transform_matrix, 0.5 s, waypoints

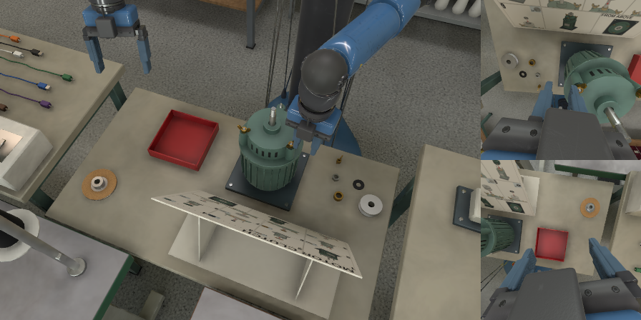R 436 -426 350, 33 6 -94, 17 -99 0, 94. L 493 -8 244, 0 0 -100, -27 -96 0, 30. Base. Camera 938 -45 914, -49 -13 -86, -20 98 -3
right matrix: 0.928 0.166 0.334 0.436 0.156 -0.986 0.057 -0.426 0.339 -0.001 -0.941 0.350; gripper: 0.094
left matrix: 0.962 -0.274 0.001 0.493 -0.274 -0.962 0.000 -0.008 0.001 0.000 -1.000 0.244; gripper: 0.030
base: 0.000 0.000 0.000

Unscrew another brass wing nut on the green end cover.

right matrix: 0.927 0.166 0.336 0.435 0.156 -0.986 0.057 -0.426 0.340 0.000 -0.940 0.351
left matrix: 0.962 -0.274 0.001 0.474 -0.274 -0.962 0.000 -0.025 0.001 0.000 -1.000 0.243
